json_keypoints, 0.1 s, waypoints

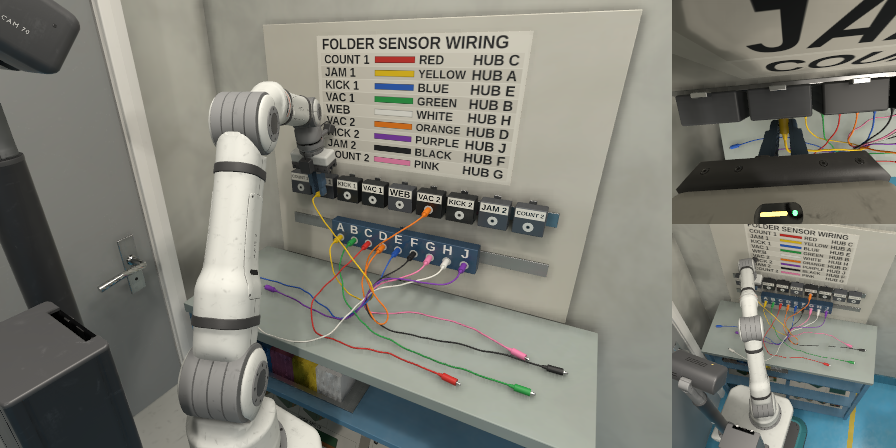R 626 244 264, 22 3 -97, 10 -100 -1, 13. Base. Camera -228 -434 671, 73 53 -43, 58 -82 -3
{"arm": {"points": [599.2, 240.4, 380.9, 624.3, 260.3, 264.1, 627.5, 227.5, 263.9]}, "base": [0.0, 0.0, 0.000]}

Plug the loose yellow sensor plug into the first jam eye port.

{"arm": {"points": [598.1, 240.6, 380.9, 622.1, 265.1, 264.0, 626.2, 223.1, 263.6]}, "base": [-0.2, 0.0, 0.000]}
